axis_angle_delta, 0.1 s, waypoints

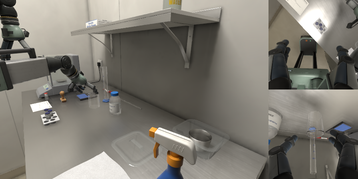R 732 -329 127, 62 -17 -77, 26 97 0, 88, tips 0 -53 145, 12 53 146, -12 52 147. L 549 -102 325, 1 0 -100, 0 -100 0, 126, tips 0 75 145, 12 -74 147, -12 -74 147. Camera -37 -704 397, 94 12 -31, 13 -99 0

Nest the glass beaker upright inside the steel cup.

right position: 1.2 0.4 -1.0; gripper: 9.3; thumb: 0.0 -0.3 0.0; index: 0.0 0.2 0.0; middle: 0.0 0.2 0.0
left position: 0.0 -0.1 0.0
